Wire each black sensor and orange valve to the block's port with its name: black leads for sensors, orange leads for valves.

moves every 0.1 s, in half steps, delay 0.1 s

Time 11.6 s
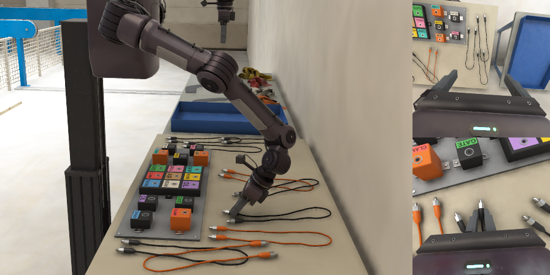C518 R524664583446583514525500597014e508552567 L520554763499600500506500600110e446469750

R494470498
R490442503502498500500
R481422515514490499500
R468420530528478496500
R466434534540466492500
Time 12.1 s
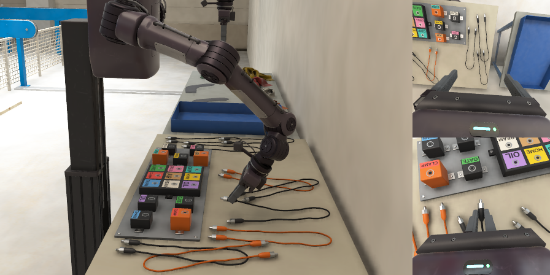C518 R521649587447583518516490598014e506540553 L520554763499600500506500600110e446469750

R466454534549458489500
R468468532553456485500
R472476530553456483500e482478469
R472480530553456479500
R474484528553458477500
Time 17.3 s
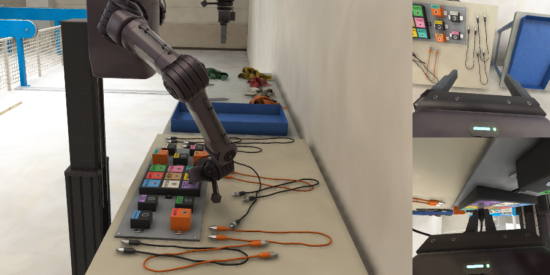C518 R493651621463551578410504456014e488550533 L521554764499600500506500600110e446469750

hold
hold
hold
R498498494498500500515
hold
hold
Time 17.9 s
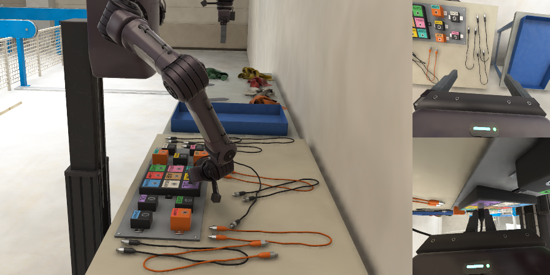C518 R493651620464551578410503456027e488550532 L520553763499600500506500600110e446469750

hold
hold
hold
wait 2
R508478475
R521456451
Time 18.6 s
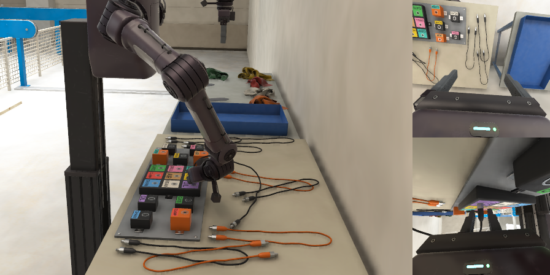C518 R493651620463551578410503456029e487548531 L520554763499600500506500600110e446469750

R532436438
R540426433498500502503
R552436433483502513500
R556456434467506524500
R553476445452512531500
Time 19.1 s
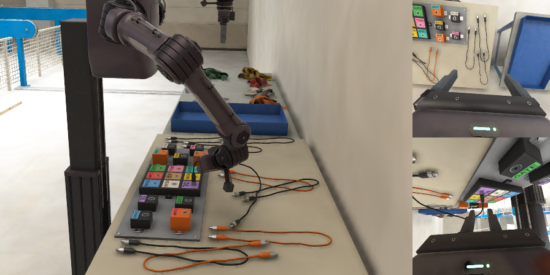C518 R505634602462556573410494458030e486533525 L520553763500600500506500600110e446469750

R543492455442516534500
R534500466442516530500
R524500474449516525500
R511500485469510514500
hold
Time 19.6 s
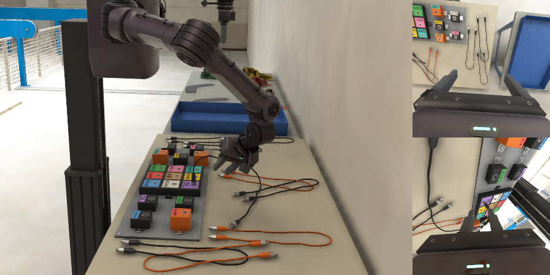C518 R515632592453575547412454485032e495528533 L521554763499600500506500600110e446469750

hold
hold
R498500498
hold
R504500494492504502500
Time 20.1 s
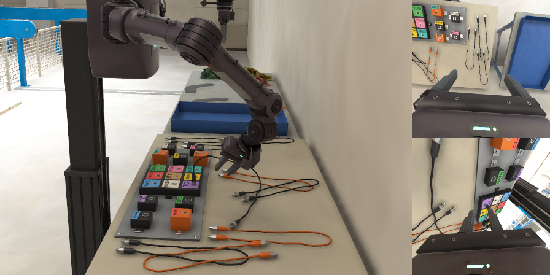C518 R515632591453575547412454485032e496528533 L520553763500600500506500600110e446469750

R515500483478508507500
R525502476463514512500
R526504474449522515500
R526506474441526512500
R525508476438528510500
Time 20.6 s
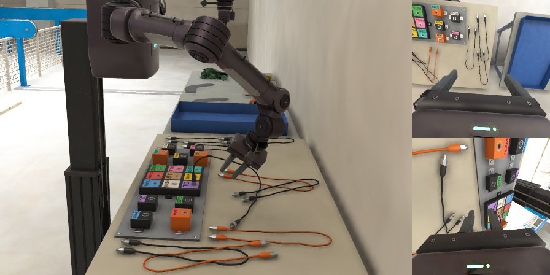C518 R521633586450582528417445513032e503527543 L520553763499600500506500600110e446469750

R523510477438528506500
R522514475436528502500
R522518475438530498500
R522524475437530492500e529522582
R524536474439528488500
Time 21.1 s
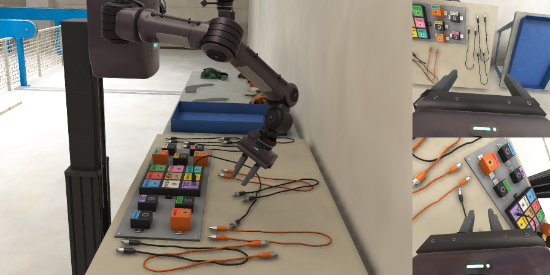C518 R529638579451586487431472567032e512531561 L520554763500600500506500600110e446469750

R526552472443526486500
R519564477459520489500
R509564485480510493500
R503548492
R498522496
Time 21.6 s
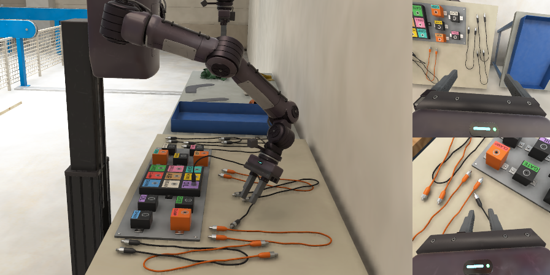C518 R534653575454583467442500581032e511547582 L520554763499600500506500600110e446469750

hold
hold
hold
hold
hold
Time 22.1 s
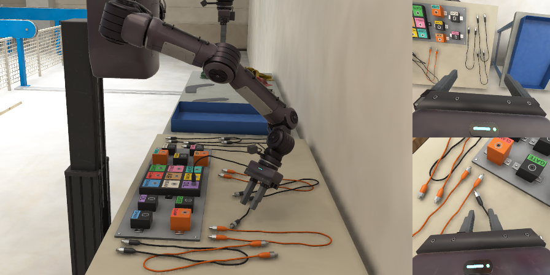C518 R534654575455583467441500581032e511548582 L520554763499600500506500600110e446469750

hold
hold
R490466497500494500500
R488440497502482500500
R486456495502462498500
R478492495500448500500e508464494
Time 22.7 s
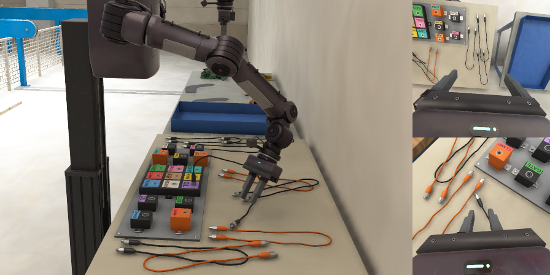C518 R533647575459583463434500575032e513538573 L520554763499600500506500600110e446469750

R482528497500456500500e503500516
R490548499500476500500
R494536498
R498512498500498500500
hold
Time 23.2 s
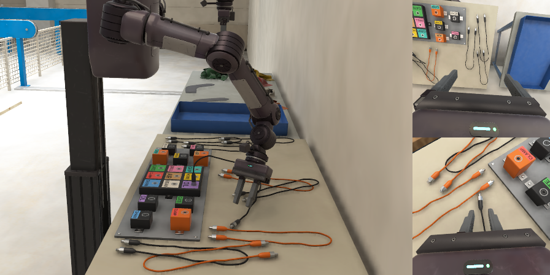C518 R530654575470583453416500554032e513540576 L521554763499600500506500600110e446469750

hold
R485508477
R473522460
R474534462
R482538473
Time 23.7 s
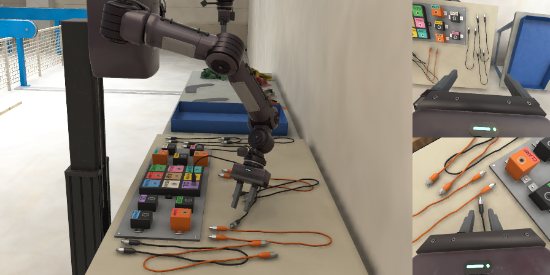C518 R526658569470583453416500554032e512542572 L520553763500600500506500600110e446469750

R489536483
R496528494e491532509
R498514498e492524504
hold
hold
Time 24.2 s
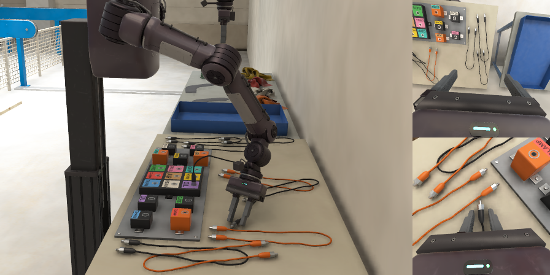C518 R525664566470583453416500554032e510548572 L520554763499600500506500600110e446469750

R496500498500498500468
hold
hold
hold
hold
